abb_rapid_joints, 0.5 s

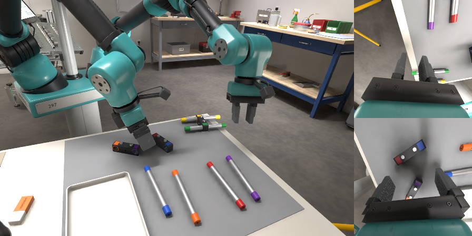R joints -14 48 98 -5 27 -52, 663 -65 59, 12 33 -94, 94 -35 0, 94. L joints -8 60 59 -16 54 -29, 831 173 97, 16 -14 -98, -69 -72 0, 31. Camera 1088 -352 398, -62 61 -49, 69 72 4
T_ROB_R: MoveAbsJ [-14.5,48.4,97.8,-5.4,27.4,-51.5], vmax, fine, tool0;
T_ROB_R: g_MoveTo 94.0;
T_ROB_L: MoveAbsJ [-7.5,60.4,58.9,-15.8,54.2,-29.1], vmax, fine, tool0;
T_ROB_L: g_MoveTo 30.7;

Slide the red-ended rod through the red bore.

T_ROB_R: MoveAbsJ [-13.3,52.2,87.7,9.5,38.1,-81.3], vmax, fine, tool0;
